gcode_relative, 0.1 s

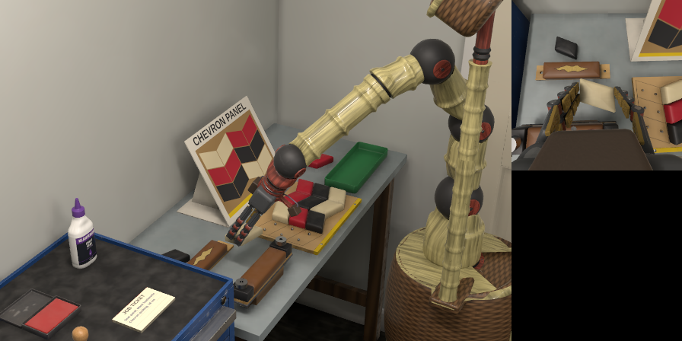R 481 377 110, 50 -1 -87, 6 -100 4, 73. Camera -486 1854 1268, 47 -74 -49, -85 -53 0

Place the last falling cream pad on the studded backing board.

G91 G1 X2.3 Y-21.9 Z0.2 A-0.3 B0.1 C-0.1 S62.5
